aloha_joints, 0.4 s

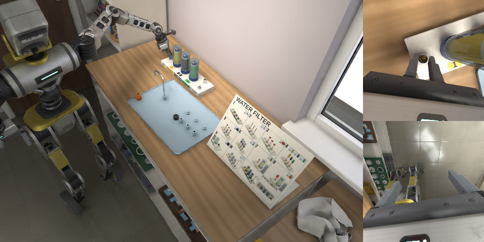R joints -12 112 32 132 -61 89 -129, 288 -283 298, 0 0 -100, 0 -100 0, 110. L joints 83 123 -119 66 -61 39 -23, 54 775 63, 26 28 -93, 73 -68 0, 23. Torso joints 452. Base. Camera 1129 -305 1111, -45 50 -74, 74 67 0
[1.453, 2.141, -2.085, 1.145, -1.058, 0.685, -0.393, 0.21, -0.203, 1.954, 0.564, 2.308, -1.067, 1.557, -2.259, 1.00, 0.452, 0.000, 0.000, 0.000]

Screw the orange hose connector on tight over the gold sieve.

[1.377, 2.170, -1.989, 1.192, -1.066, 0.728, -0.386, 0.21, -0.203, 1.954, 0.564, 2.308, -1.067, 1.557, -2.259, 1.00, 0.452, 0.000, 0.000, 0.000]
